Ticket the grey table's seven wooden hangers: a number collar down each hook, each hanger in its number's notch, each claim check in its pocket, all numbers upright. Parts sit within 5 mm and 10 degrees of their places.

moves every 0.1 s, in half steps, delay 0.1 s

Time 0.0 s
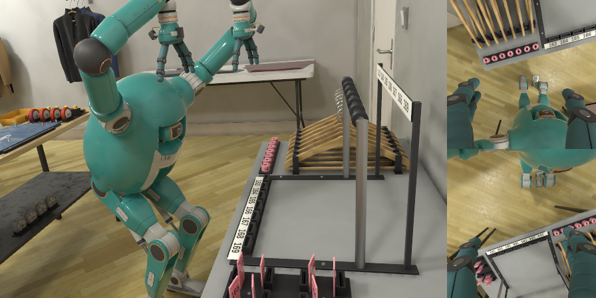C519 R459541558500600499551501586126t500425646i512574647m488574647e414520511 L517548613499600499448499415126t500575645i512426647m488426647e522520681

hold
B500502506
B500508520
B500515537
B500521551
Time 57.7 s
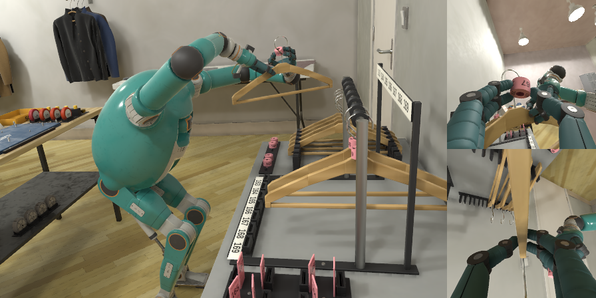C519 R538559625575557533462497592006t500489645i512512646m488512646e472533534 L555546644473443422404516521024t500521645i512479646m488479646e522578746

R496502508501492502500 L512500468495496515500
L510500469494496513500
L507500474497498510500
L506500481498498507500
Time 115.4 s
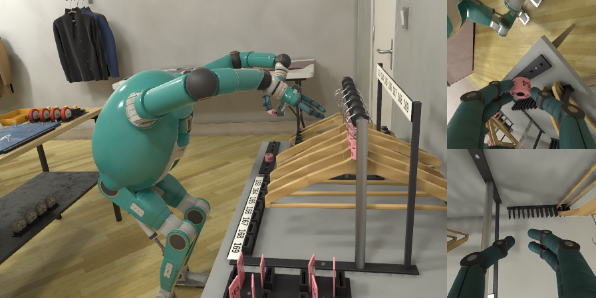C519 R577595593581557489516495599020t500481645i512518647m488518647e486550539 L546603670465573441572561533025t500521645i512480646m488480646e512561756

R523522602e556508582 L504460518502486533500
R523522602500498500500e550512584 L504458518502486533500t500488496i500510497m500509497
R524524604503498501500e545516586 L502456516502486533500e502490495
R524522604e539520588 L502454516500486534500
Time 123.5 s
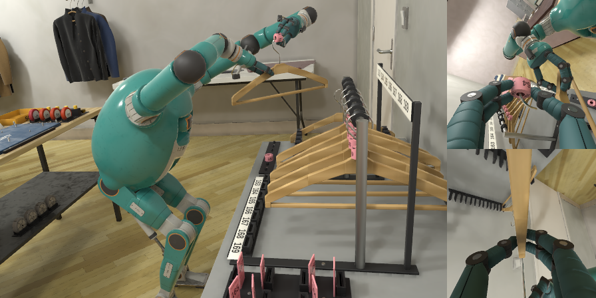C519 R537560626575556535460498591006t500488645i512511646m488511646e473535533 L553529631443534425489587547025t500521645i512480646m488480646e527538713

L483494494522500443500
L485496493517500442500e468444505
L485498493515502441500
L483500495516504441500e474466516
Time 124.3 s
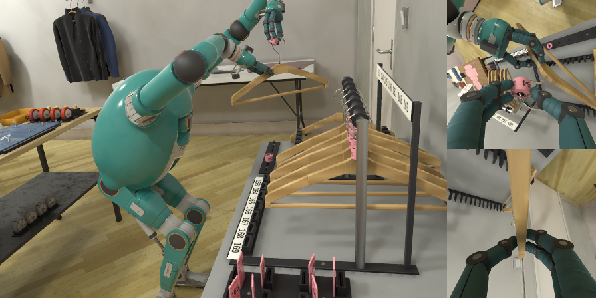C519 R537560626575556535460498591006t500488645i512511646m488511646e473535533 L547530629495582443558549565025t500521645i512480646m488480646e518524716

L488508496519506442500e498500505
L488510496520508444500e500500500
L490512495520508444500e500500500
L492514496522508443500e501500497
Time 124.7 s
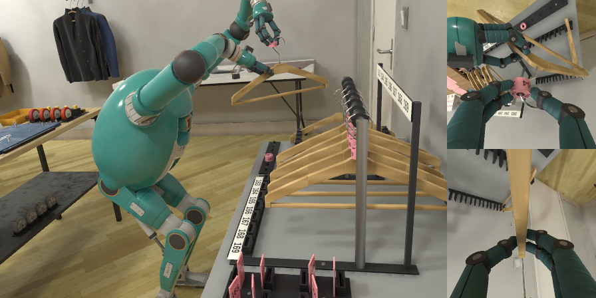C519 R537560626575556535460498591006t500488645i512511646m488511646e473535533 L545532628534583456575504566025t500521645i512480646m488480646e518523717

L493514498522506443500e502500495
L493516498522506445500
L496516500523508447500
L502518499522510456500
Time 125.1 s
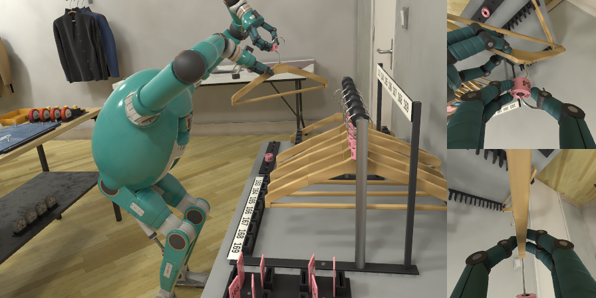C519 R537560626575556535460498591006t500488645i512511646m488511646e473535533 L544535628561571465573467560025t500521645i512480646m488480646e518523716

L507520502519510470500
L515524505512508485500
L520524508504504499500
L520520508494500517500
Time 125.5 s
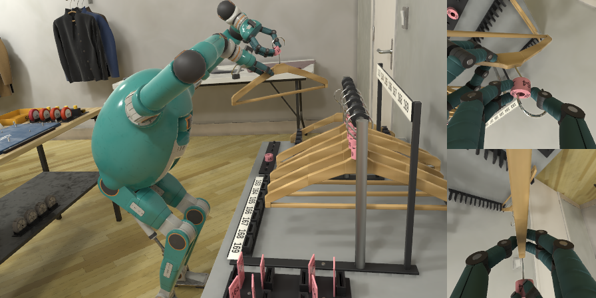C519 R537560626575556535459498591006t500488645i512511646m488511646e473535533 L548540629568566467571453552025t500521645i512480646m488480646e519524718

L517516506486496533500
L512512504481496546500
Rt500525486i500479491m500477487 L510510505479496553500
L510512505480498550500
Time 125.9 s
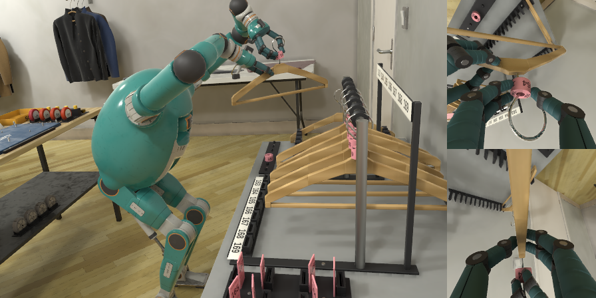C519 R537560626575556535460498591006t500488645i512511646m488511646e473535533 L550543630547579460579483558025t500521645i512480646m488480646e521529721

L508516504483498540500
L503516501489500523500
L498514501496500508500
L498510501
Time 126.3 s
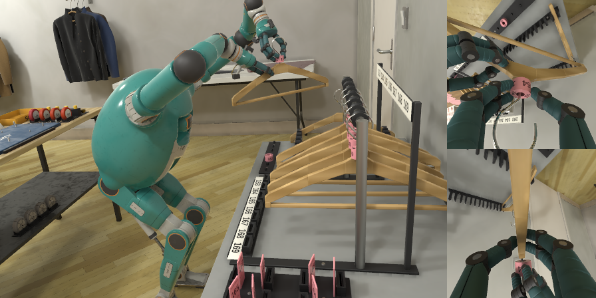C519 R537560626575556535460498591006t500488645i512511647m488511646e473535533 L550547630531583453580504559025t500521645i512480646m488480646e523534723

hold
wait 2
Lt500493498i500505499m500505499
L499498498t500499500i500501500m500501500
Lt500502500i500499500m500498500
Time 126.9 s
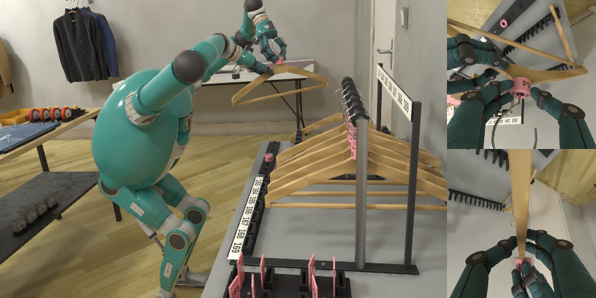C519 R537560626575556535460498591006t500488645i512511647m488511646e473535533 L550547630531583454580503560026t500522645i512479647m488479647e523534723

L499500498t500503500i500497500m500497500
Lt500503500i500496500m500496500
L499500503t500506500i500493500m500494500
L492496514
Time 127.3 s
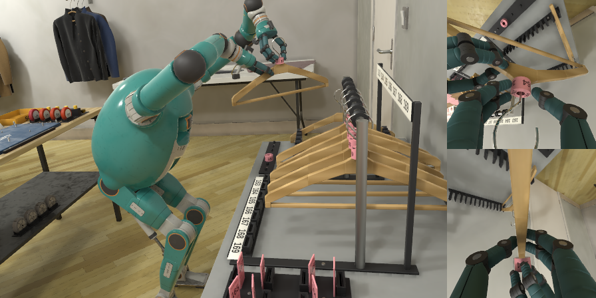C519 R537560626575556535460498591006t500488645i512511647m488511646e473535533 L550547631531583454580503560036t500527646i512474647m488474647e523534723

L484492525m500496500e486492525
R494500496500508500500 L476490539
R486500492500518500500 L471492547500502500500
R481504488501526502500 L475510548500510500500
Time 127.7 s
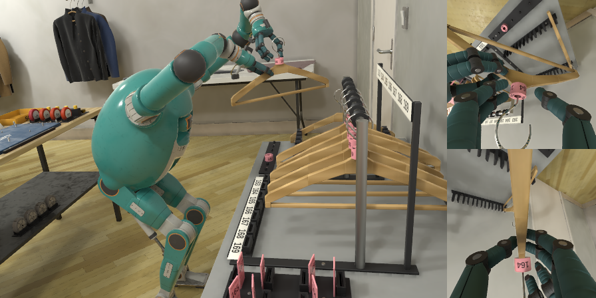C519 R536560624578556528468497595006t500488645i512511647m488510646e473534534 L545545639531583453581503558041t500530646i512471647m488471647e519533730

R479506484501532502500 L482530543502518499500
R478504480500536500500e503470526 L492548531502522499500
R476504481500536500500e504466533 L500558517503526501500
R475506479501538502500 L504562511503528501500
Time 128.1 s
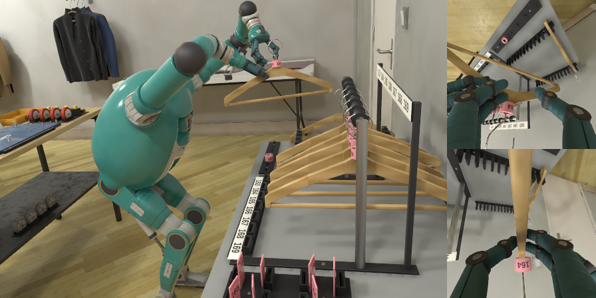C519 R531561620582556510490497599006t500488645i512511647m488510646e474528540 L543555645524583450589502546042t500530646i512471647m488471647e517540740

R479508478501538502500 L504564511500528500500
R482510475500538500500 L504566511500526500500
R484512469500538500500 L503568508502526499500
R491516463501538502500 L502570499502526499500
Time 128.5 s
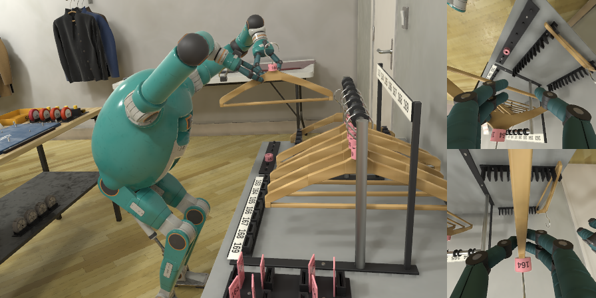C519 R527563614581557486519497598006t500488645i512511647m488510646e477524547 L544569647514583447596501526042t500530646i512471647m488471647e517547745

R496520459501538502500 L499574492502524499500
R503526450500538500500e507498512 L498574482500520500500
R508528442500536500500 L493572475500516500500
R514530429500532500500 L491570469499512498500e515516484
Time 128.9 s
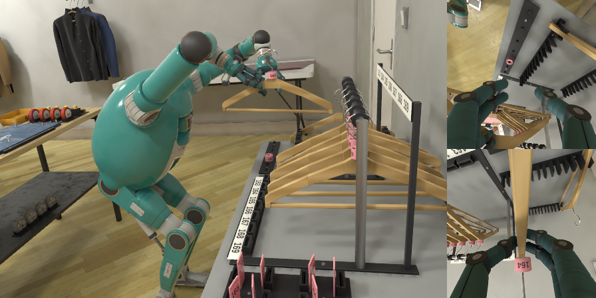C519 R528569602573558464546496589006t500488645i512511647m488510646e478524549 L543585644505584446599501511042t500530646i512471647m488471647e519553745

R521530418500526500500 L491566463499510498500
R527526407 L487562458500508500500
R532522401498498501500 L486560456
R533518398498492501500 L485558452502502499500
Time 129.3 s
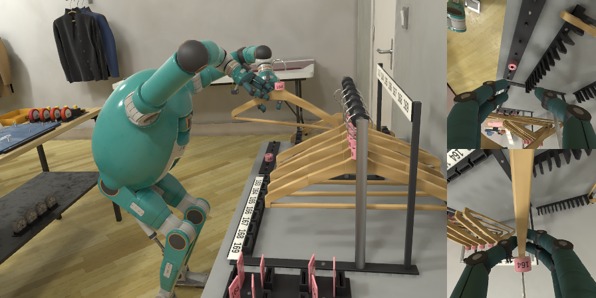C519 R534574582569558457555497583006t500488645i512511647m488510646e473532535 L540600635503584445600500505042t500530646i512471647m488471647e524558739

R535516398499490498500e428534420 L484556451
R539516398499486498500 L486556450
R542514401500482500500 L486556450
R547514402500476500500 L486552450
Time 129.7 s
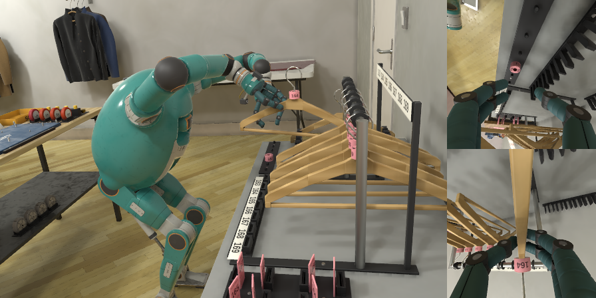C519 R544579558574558466544496590006t500488645i512511647m488510646e457540519 L536614622502584446600500505042t500530646i512471647m488471647e530563730

R550512405499470498500 L486550452
R549510414499468498500 L487544460
R545508426497470499500 L490536467e512516468
R535506444499476498500 L494526477e507506474
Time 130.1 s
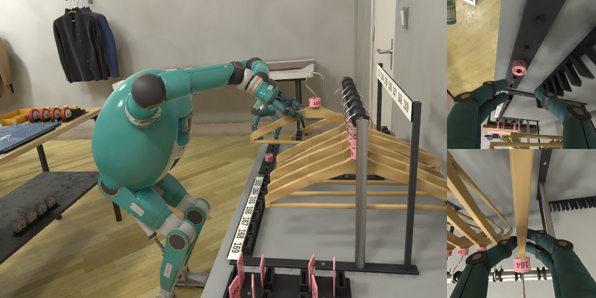C519 R553581542579558481526497597006t500488645i512511647m488510646e444547512 L534622614502584446600500505042t500530646i512471647m488471647e533568720

R525504463500482500500 L494518483
R513500483 L497510491
R505500496
R501498502499500498500
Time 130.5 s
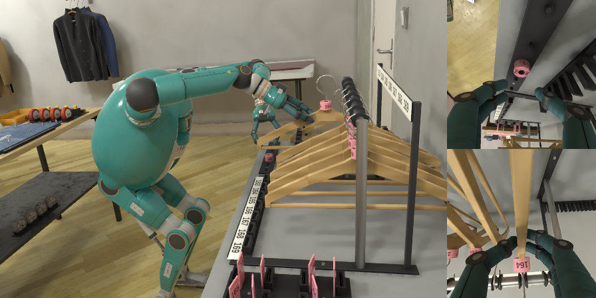C519 R557581537581558487518497598006t500488645i512511647m488510646e442548511 L533625612503584446600500505042t500530646i512471647m488471647e534569718

hold
hold
hold
hold
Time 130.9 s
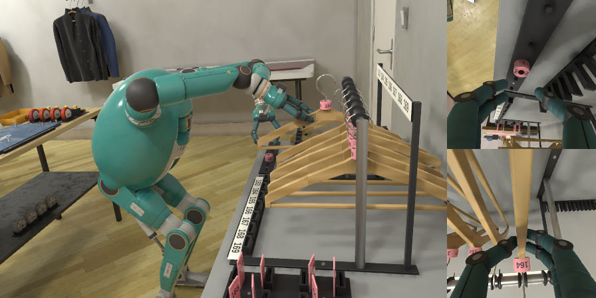C519 R557581537581557487518497598006t500488645i512511647m488510646e442548511 L533625612503584446600500505042t500530646i512471647m488471647e534569718

hold
R501502502
hold
R500500500
hold
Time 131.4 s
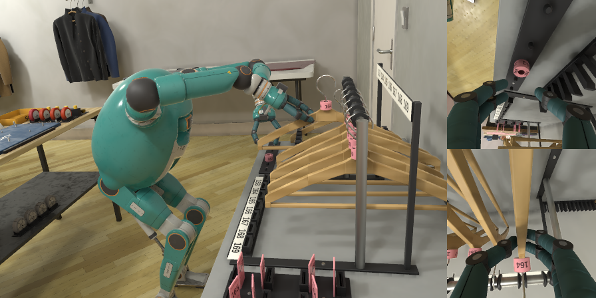C519 R557581537581557487518497598006t500488645i512511647m488510646e442548511 L533625612503584446600500505042t500530646i512471647m488471647e534569718

hold
R515484494502498499500 L500506500
R531472491 L500514500
R539476490 L500520500
R539488490 L499522498
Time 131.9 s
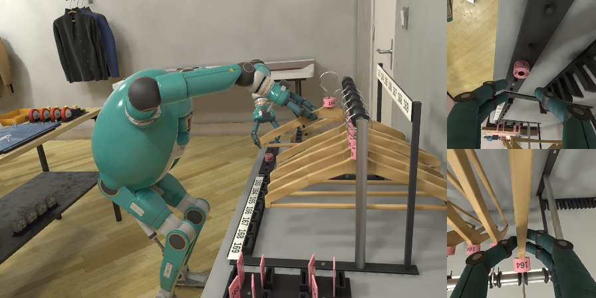C519 R563577536581558489517496598006t500488645i512511647m488510646e446547512 L533627612503584446600500505042t500530646i512471647m488471647e534571718

R535498491 L499522498
R531508493e525496510 L499524498
R528518494 L500524500
R521526494 L500522500
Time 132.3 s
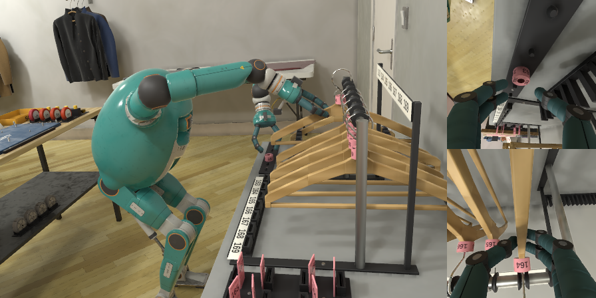C519 R569578534581558489517496598006t500488645i512511647m488510646e452547514 L533632611502584446600500505042t500530646i512471647m488471647e534574717

R513532495 L499520498
R508532497 L499516498498502501500
R504528499 L500512500
R502526499 L500510500500500500500
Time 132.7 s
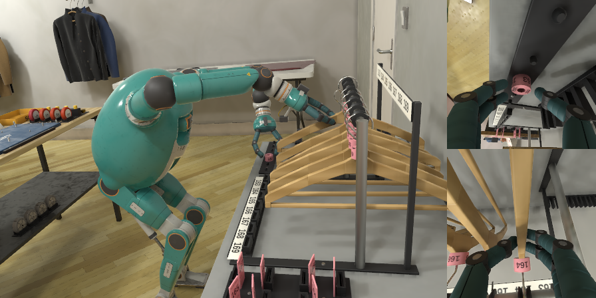C519 R572585533581558488517496598006t500488645i512511647m488510646e454549514 L533636611502584445600500504042t500530646i512471647m488471647e534576717

R500516500 L500506500
L500502500
hold
R500500500
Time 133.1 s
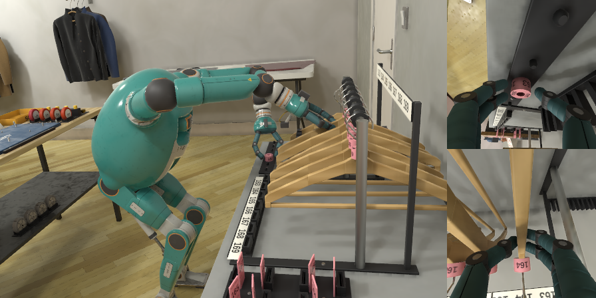C519 R572588533581557488517496598006t500488645i512511647m488510646e454550514 L533637611502584445600500504042t500530646i512471647m488471647e534577717

Rt500519491i500484493m500482491 Lt500495500i500505500m500504500
Rt500507497i500494498m500494497 Li500506500m500505500
Rt500499500i500501500m500501500 Lt500495500m500505500
Rt500498500i500502500m500502500 Lt500495500i500506500m500505500
Rt500497500i500503500m500503500 Lt500495500i500505500m500505500
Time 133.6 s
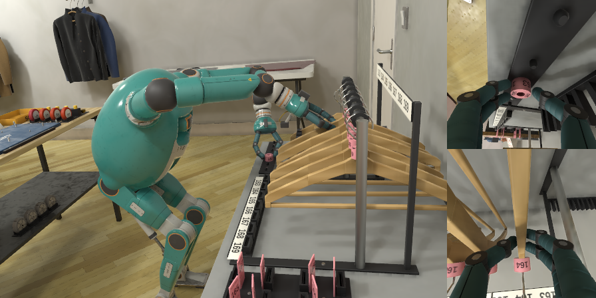C519 R572588533581557488517496598009t500486645i512512647m488512646e454550514 L533637611502584445600500504032t500525646i512476647m488476647e534577717

Rt500497500i500504500m500504500 Lt500497499i500503499m500502499
Rt500495500i500506500m500505500 Lt500489496i500509497m500508497
Rt500497500 Lt500481492i500514494m500514495
Rt500498500 Li500514495
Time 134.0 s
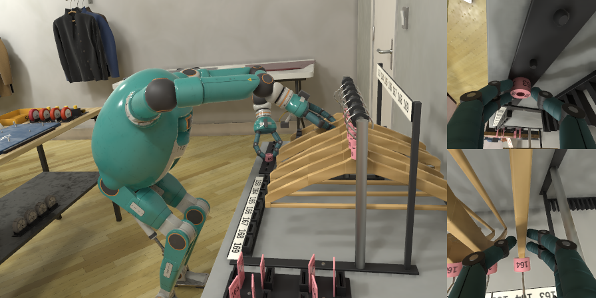C519 R572588533581557488517496598019t500481645i512518647m488517646e454550514 L533637611502584445600500504025t500521645i512479646m488479646e534577717

Ri500501499 Lt500482493i500514495
Rm500501500 Li500514495m500514496
hold
hold
